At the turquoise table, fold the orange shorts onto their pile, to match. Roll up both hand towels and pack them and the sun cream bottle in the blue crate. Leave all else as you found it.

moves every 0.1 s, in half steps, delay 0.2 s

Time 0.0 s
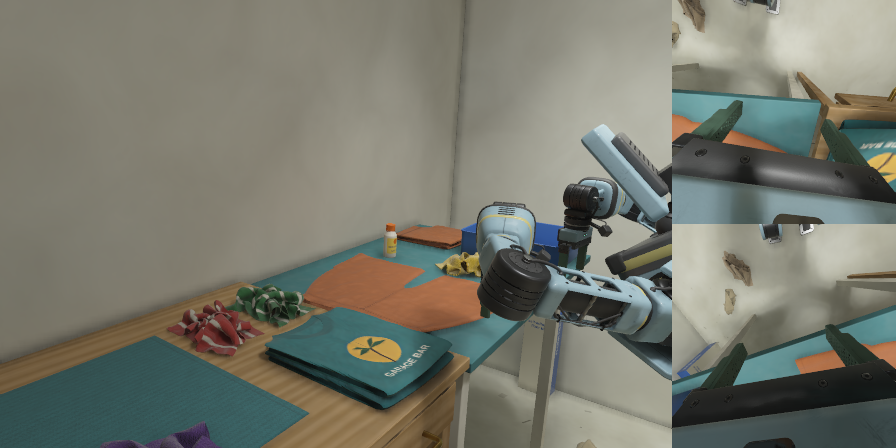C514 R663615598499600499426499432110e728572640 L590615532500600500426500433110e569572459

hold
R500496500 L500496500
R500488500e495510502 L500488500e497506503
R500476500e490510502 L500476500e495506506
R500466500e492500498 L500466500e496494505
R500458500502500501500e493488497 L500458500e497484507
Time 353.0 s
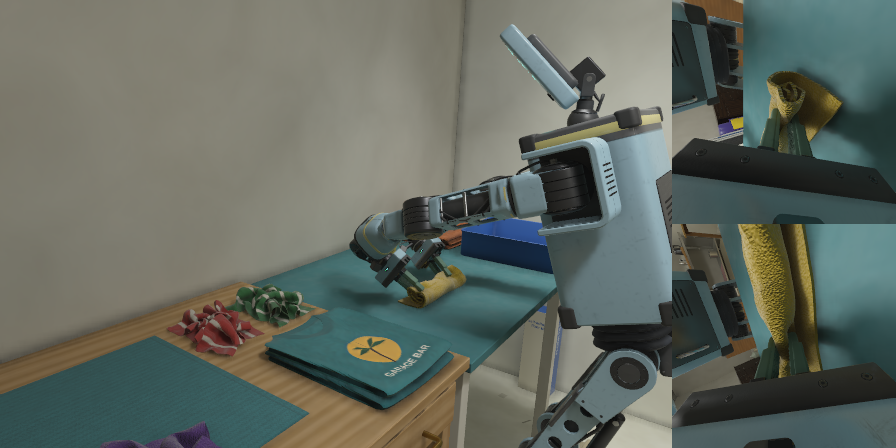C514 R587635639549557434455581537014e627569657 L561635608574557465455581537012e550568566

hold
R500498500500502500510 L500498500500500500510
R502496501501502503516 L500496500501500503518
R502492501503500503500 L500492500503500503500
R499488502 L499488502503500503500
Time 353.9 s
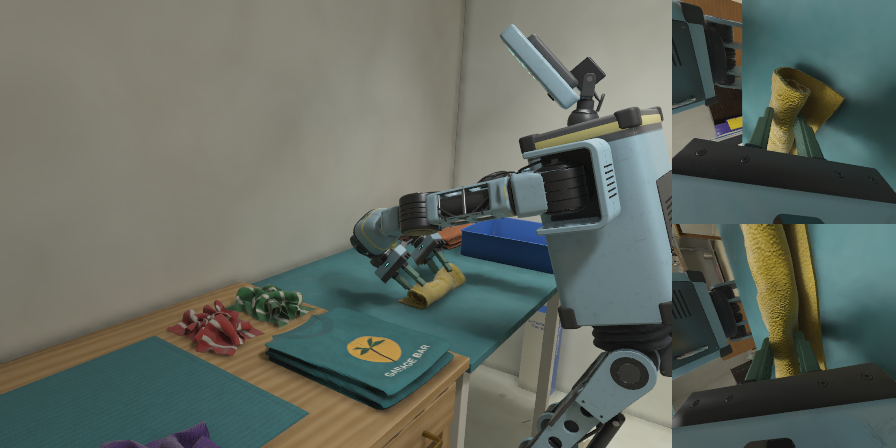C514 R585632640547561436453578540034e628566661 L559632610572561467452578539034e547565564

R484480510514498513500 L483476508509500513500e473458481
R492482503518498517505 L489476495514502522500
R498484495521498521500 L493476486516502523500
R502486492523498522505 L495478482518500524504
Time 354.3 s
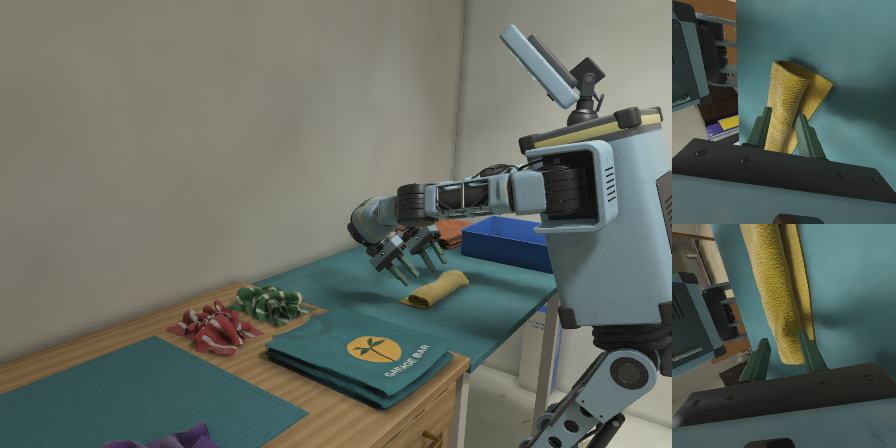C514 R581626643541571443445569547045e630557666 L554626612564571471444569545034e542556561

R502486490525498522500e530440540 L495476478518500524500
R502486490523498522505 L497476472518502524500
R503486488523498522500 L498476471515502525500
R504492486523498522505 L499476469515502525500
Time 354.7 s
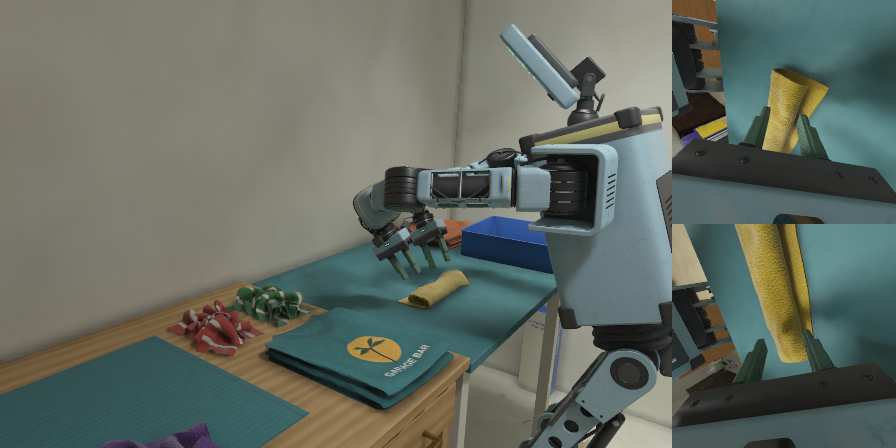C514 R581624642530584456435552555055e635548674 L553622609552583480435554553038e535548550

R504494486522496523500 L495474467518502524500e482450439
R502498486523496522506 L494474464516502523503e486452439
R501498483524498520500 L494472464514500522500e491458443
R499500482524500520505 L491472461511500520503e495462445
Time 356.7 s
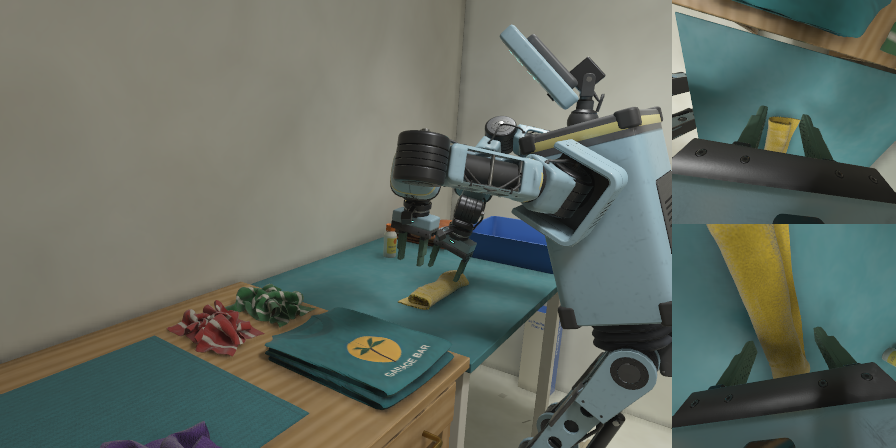C514 R579625624476595519426470560081e626523662 L544599570495599510423490563046e533523491

R508526493493494519493 L500500500
R505522494493494519500e519542531
R504522495493494519500e527556537
R501522498495496511500e521546527
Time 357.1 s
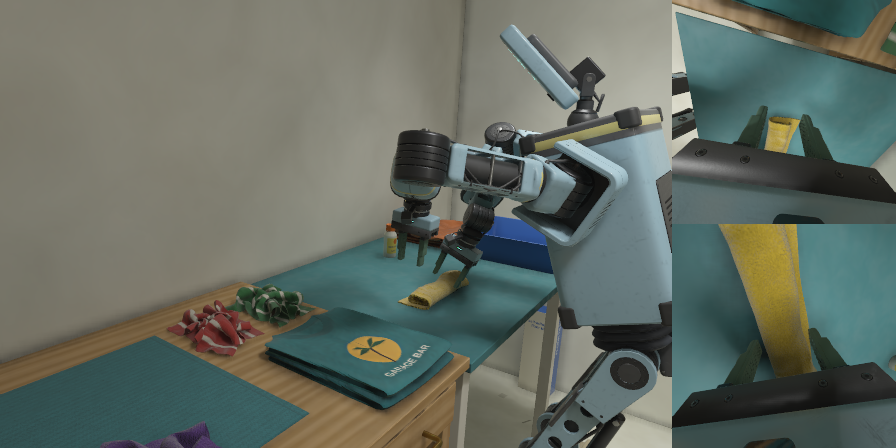C514 R582631622462592513428462559067e629531668 L544599570495599510423490563046e533523491

R500522500497498503500
R500520500497500497500
R500516500497500497489
R497512501
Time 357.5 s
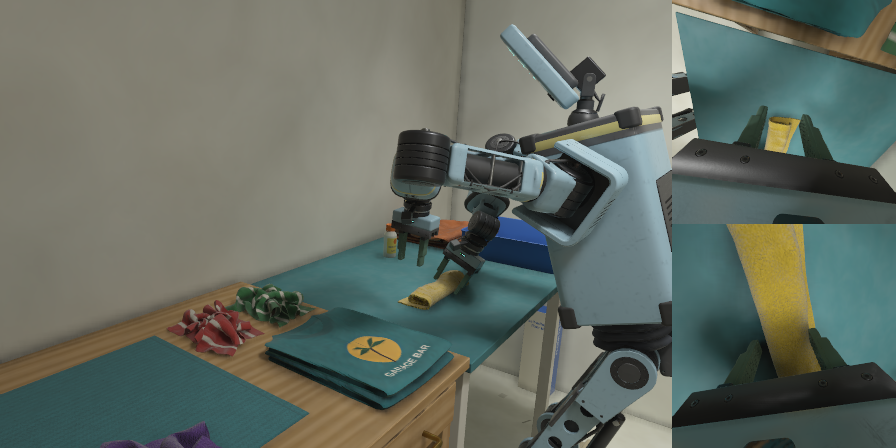C514 R582636622458590509429461559067e632538672 L544599570495599510423490563046e533523491

R496506505502500501487
R493502506503500503500
R493502506503500503490
R492502507501500503490
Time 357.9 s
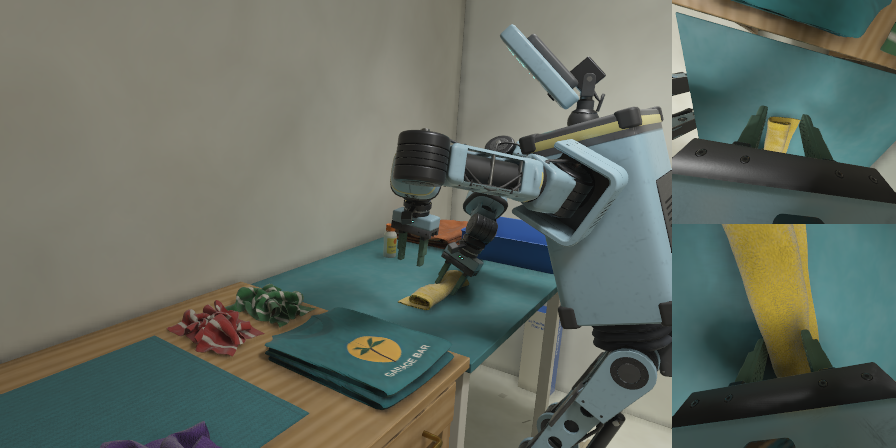C514 R581637622458590509429461559047e632539671 L544599570495599510423490563046e533523491

R492502507500500500493e506508505
R492502507e506508505
R495502506499500497490e503502503
R496502505496500494490e505502504
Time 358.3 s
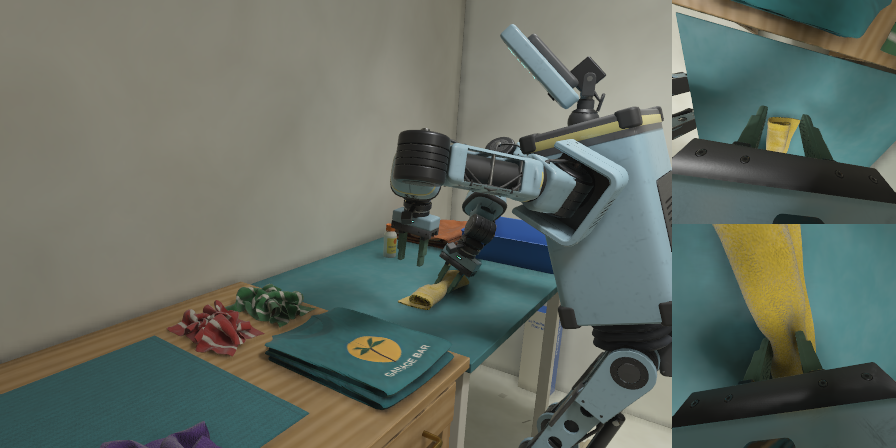C514 R579637624457590510429460559031e633540672 L544599570495599510423490563046e533523491

R496502505494500493490e507504508
R497502503493500492490
R499504502491500491490
R503498499489500486491
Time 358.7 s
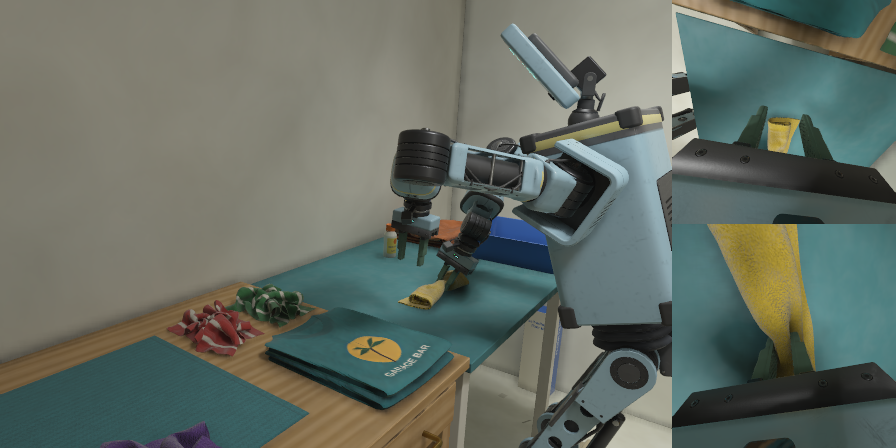C514 R579638625461592507428465559019e634540673 L544599570495599510423490563046e533523491

R509496491486500483492
R516492485483500479492
R521490483481500478492
R526492477480502477500
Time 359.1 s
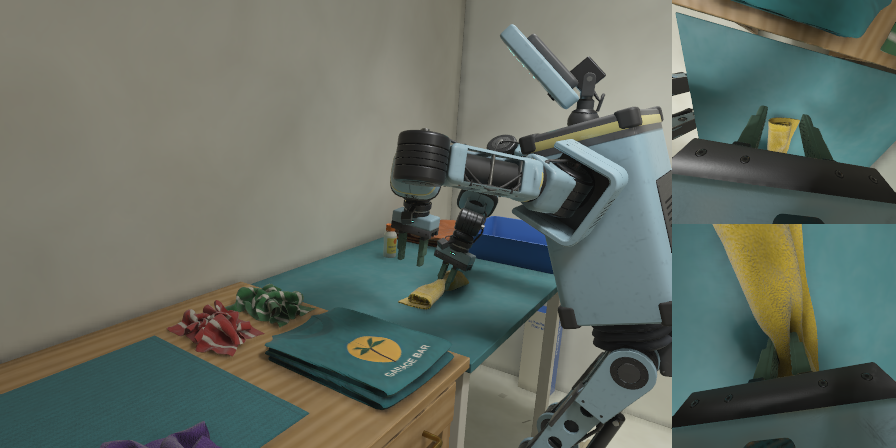C514 R579637624471596499425477562016e634538674 L544599570495599510423490563046e533523491

R533496471480502477500
R533498471480500476500
R530498474480500476500e503510503
R518496484479500475500
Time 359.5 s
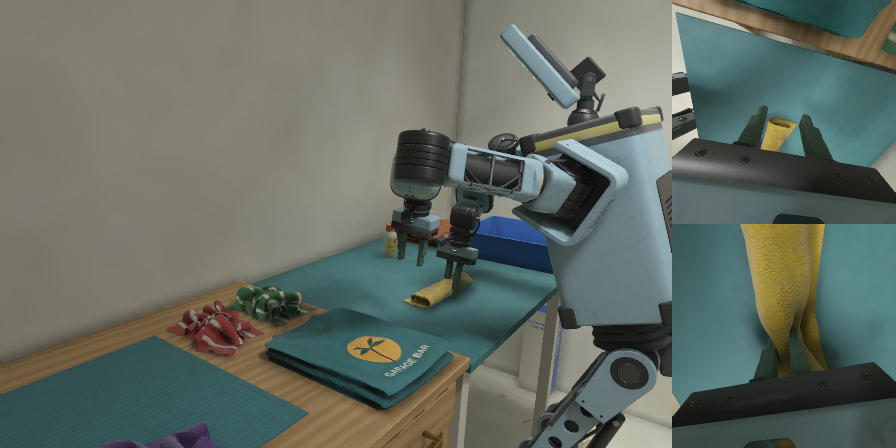C514 R585635619487598486423499564015e635537675 L544599570495599510423490563046e533523491

R507494494477500474500
R497492501476500471500
R494492504476500471500
R493492506476500471500
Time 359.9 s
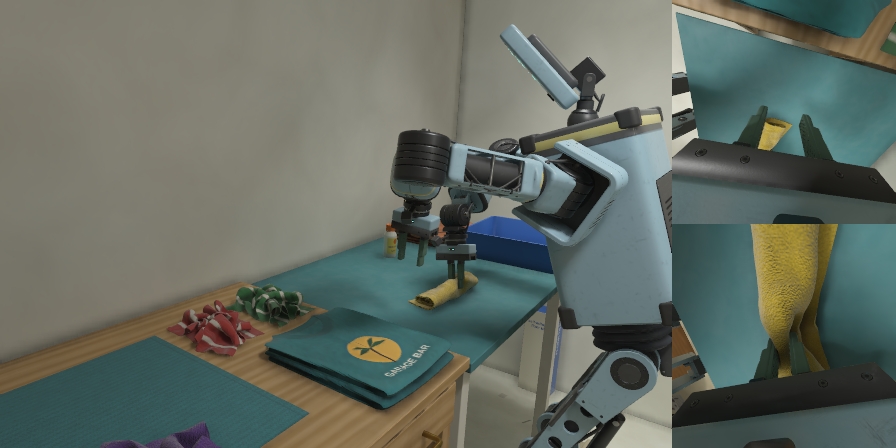C514 R588634616505596471425523562015e637541676 L544599570495599510423490563046e533523491

R492492507475500473500
R490494507477500474500
R490496508479500475500
R490500508480500476500
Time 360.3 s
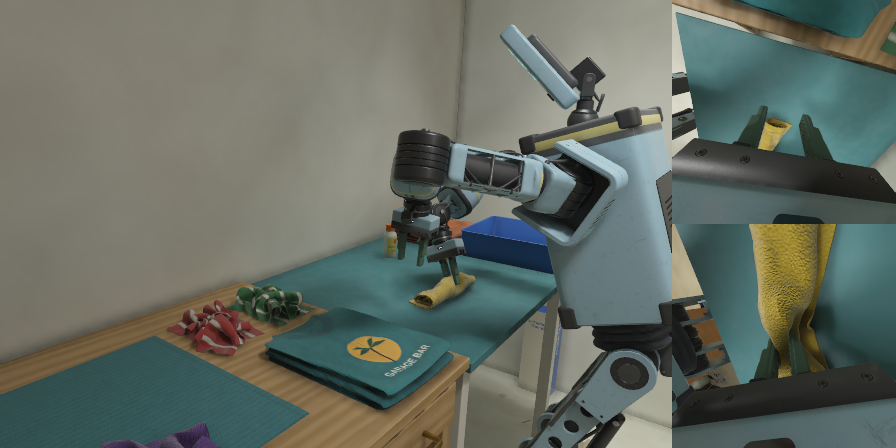C514 R586632618524586455433548556015e636550675 L544599570495599510423490563046e533523491

R490500508480500476500
R488502508480500476500
R487502509480500477500
R486506511486500483500
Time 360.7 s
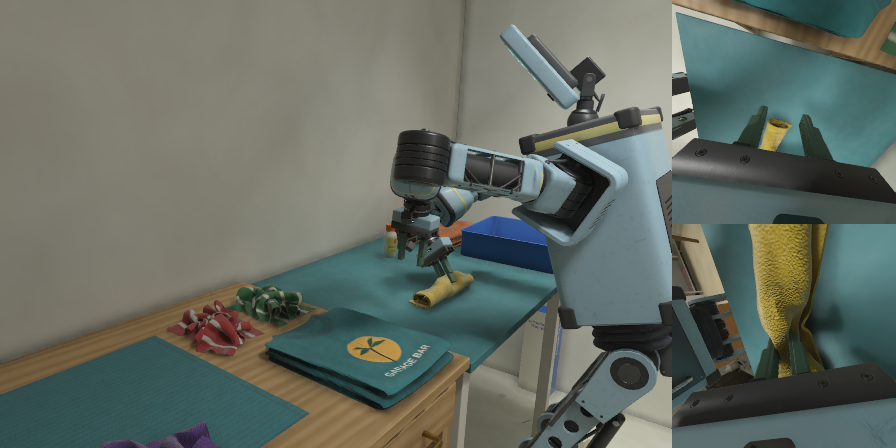C514 R584632620540571442445569546015e631560667 L544599570495599510423490563046e533523491

R485508513493500490500
R483510514496500494500
R485510513495500496500
R490508507497500497500
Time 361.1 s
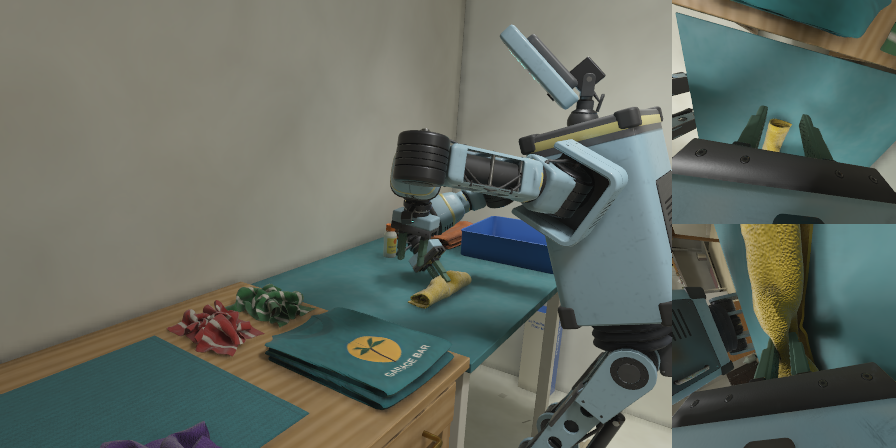C514 R581634622546563437451577541015e627565659 L544599570495599510423490563046e533523491

hold
hold
hold
hold
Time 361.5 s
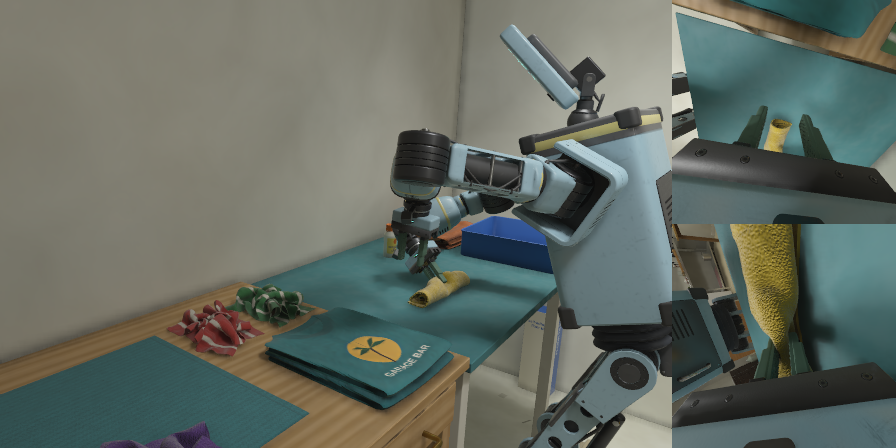C514 R579635624547561436452578540015e623569652 L544599570495599510423490563046e533523491

R488502512506500507500
R477502520511500514500
R475500521514500517500
R482500516513500515510
R490500508508502510500
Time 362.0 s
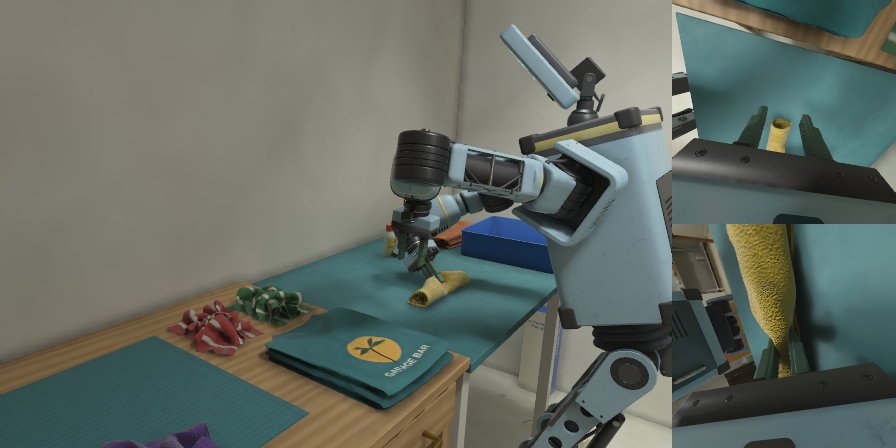C514 R577635626544566439449574543015e623567653 L544599570495599510423490563046e533523491

R494496504503502503508
R497494501
R497490501502500501503
R493482506504500506500
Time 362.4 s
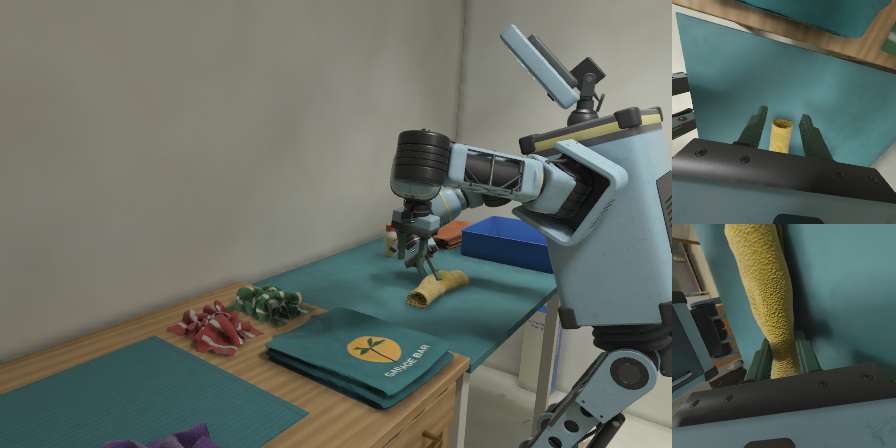C514 R574634628539572442444568547032e624564656 L544599570495599510423490563046e533523491

R485474513508500510503
R482468516510500511500
R483468514512498512507
R489476510518498515500e510452527
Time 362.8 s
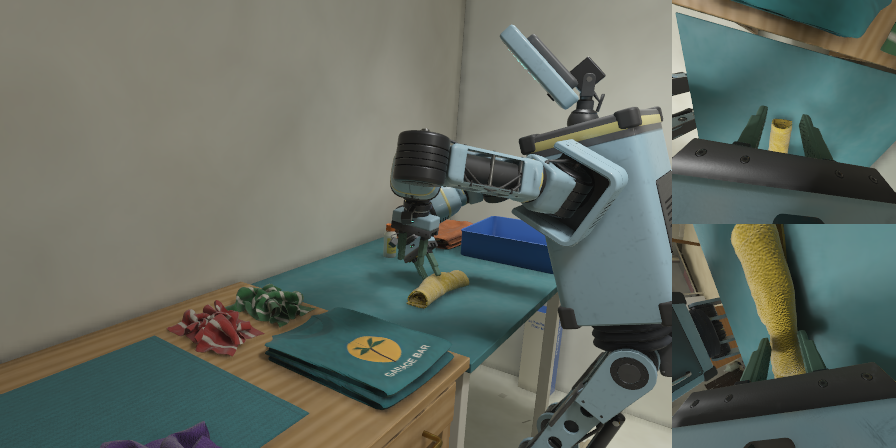C514 R573631629536575445441564549038e625560659 L544599570495599510423490563046e533523491

R496486505522498519507
R503490499524498520500
R509492495524498520507
R510490493526498521500
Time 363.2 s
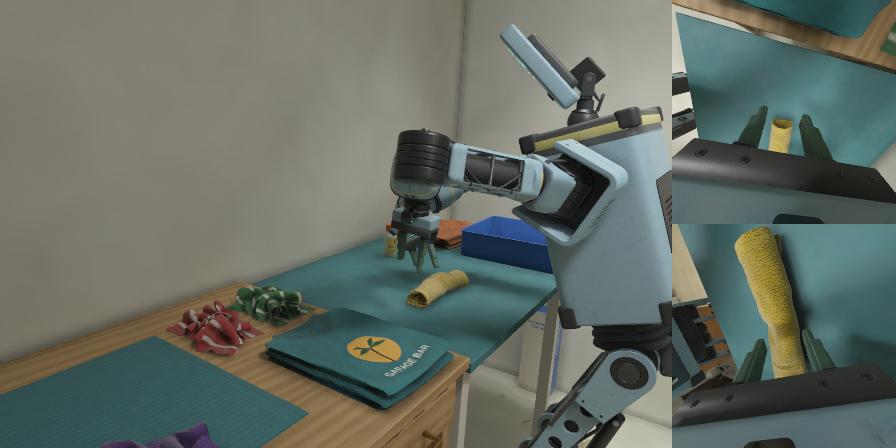C514 R570626632527585455434550556052e627551665 L544599570495599510423490563046e533523491

R510492493526498521507
R509496491524496520500
R511498490525496518507
R511500490527498519500
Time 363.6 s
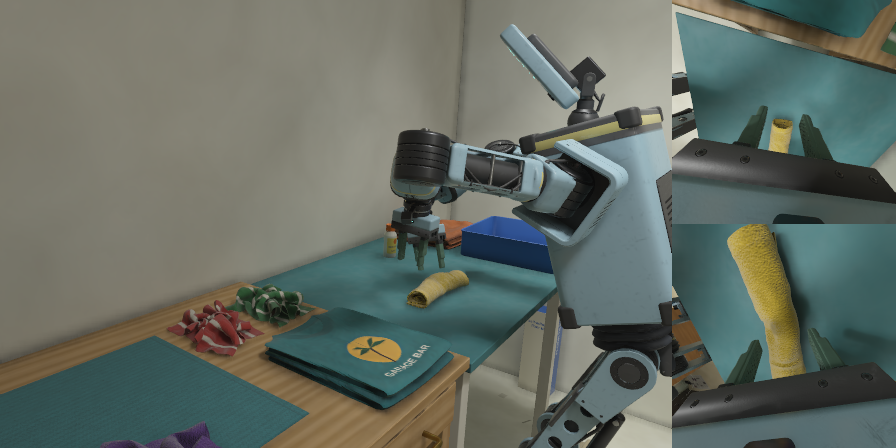C514 R572624630512596475426525562066e631538671 L544599570495599510423490563046e533523491

R512504488527500519508e490448482
R513508486527500517500
R513510486527500517507
R516514485527500519500e481478474
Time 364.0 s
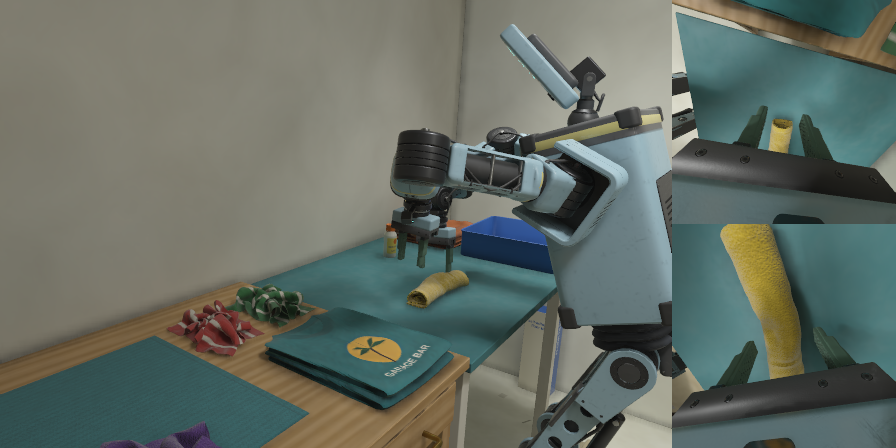C514 R575624628498600494423503564081e630527668 L544599570495599510423490563046e533523491

R518514484525500518500e485494480
R511508490515500511500e492500490
Re496500494
hold
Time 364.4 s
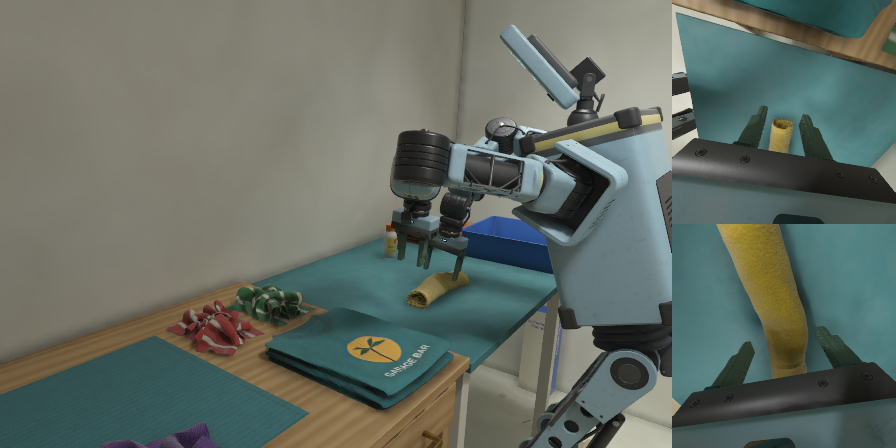C514 R578627624487599510424483562088e627525664 L544599570495599510423490563046e533523491

R500500500
R498504499501502498504
R489522504498502495500
R481540507493500492500
